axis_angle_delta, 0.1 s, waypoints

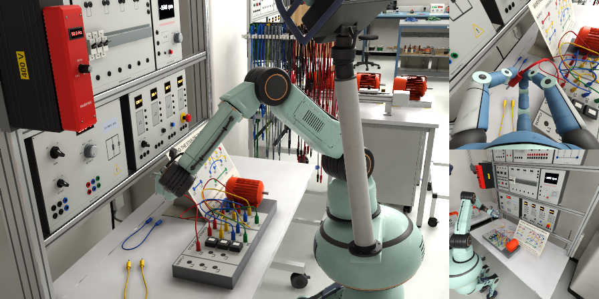R 482 202 273, 51 -72 -47, -80 -18 -58, 5, tips 0 -21 145, 5 0 148, -5 2 147. Base. Camera -141 1335 881, 33 -87 -36, -94 -34 -3

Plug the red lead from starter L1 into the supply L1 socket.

position: -5.0 2.9 -2.9; rotation: -0.70 0.11 0.70 34.7; gripper: 1.8; thumb: 0.0 1.6 -0.8; index: -2.5 -1.2 -1.9; middle: 2.4 -1.3 -1.8
base: 0.0 0.1 0.0
